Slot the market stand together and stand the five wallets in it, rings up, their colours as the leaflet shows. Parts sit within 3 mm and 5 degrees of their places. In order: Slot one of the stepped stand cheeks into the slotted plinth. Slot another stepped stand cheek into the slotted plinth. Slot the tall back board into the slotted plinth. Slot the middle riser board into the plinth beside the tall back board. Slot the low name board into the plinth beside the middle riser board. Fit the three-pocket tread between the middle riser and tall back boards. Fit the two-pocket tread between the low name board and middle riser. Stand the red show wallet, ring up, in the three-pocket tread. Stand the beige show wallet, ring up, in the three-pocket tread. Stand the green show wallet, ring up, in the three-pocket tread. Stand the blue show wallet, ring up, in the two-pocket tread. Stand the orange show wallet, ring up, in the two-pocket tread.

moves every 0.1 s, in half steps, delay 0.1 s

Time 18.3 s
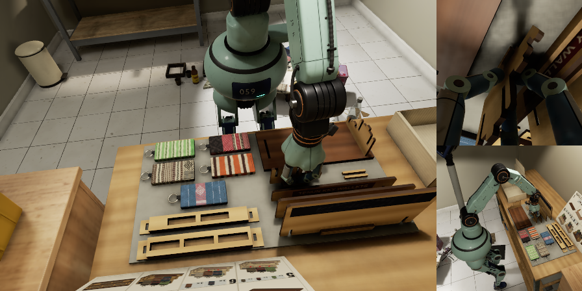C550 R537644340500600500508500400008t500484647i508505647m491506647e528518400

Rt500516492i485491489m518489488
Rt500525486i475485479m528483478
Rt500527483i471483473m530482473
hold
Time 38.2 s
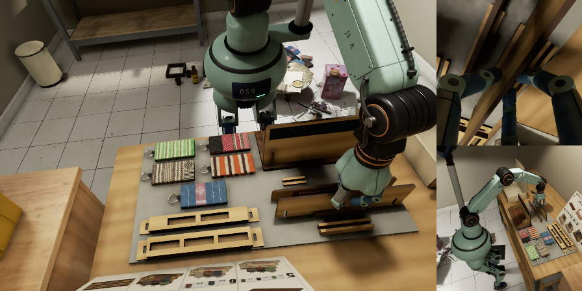C550 R559635319500600500508500400017t500482646i513508647m486508647e538530393

Rt500504500i496497500m505497500
Rt500504500i496498500m505497500
Rt500502500i495497500m505497500
Rt500499500i495497500m501499500
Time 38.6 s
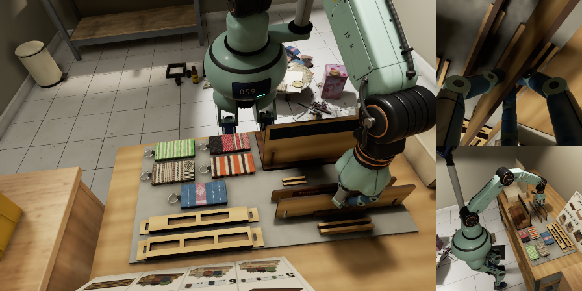C550 R559636320500600500508500400008t500486647i509506647m491506647e538530393

Ri495496499m500499499
Rt500511495i488493492m513492492
Rt500522489i477486481m525485481
Rt500529482i470482470m533481470
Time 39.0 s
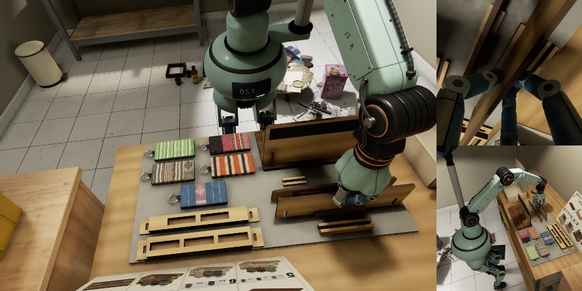C550 R559636320500600500508500400002t500486647i505504646m493504646e538530393

Ri471483472m531482472
hold
Rt500526483
R500498500
R500484500
R499468503
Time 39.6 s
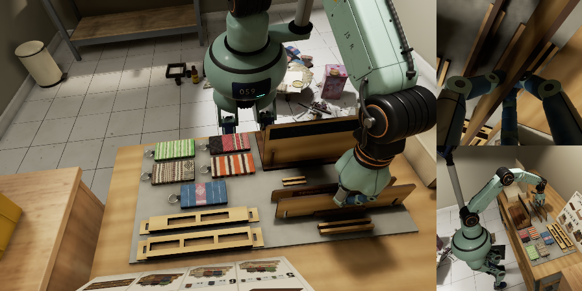C550 R559635320500600500508500400000t500488646i505504646m495504646e538530393

R499446512
R498428523
R496414539
R496404553502500499500
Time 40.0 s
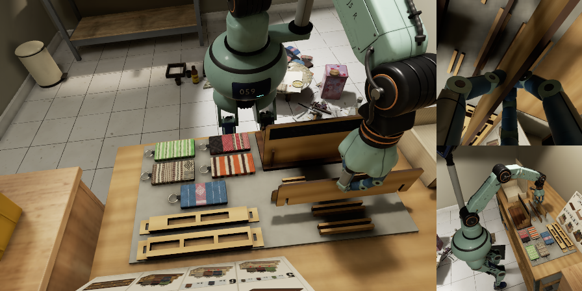C550 R559625322500600500508500400000t500488646i505504646m495504646e536523398

R496404562
R495410566503500501500
R494416578
R494426587
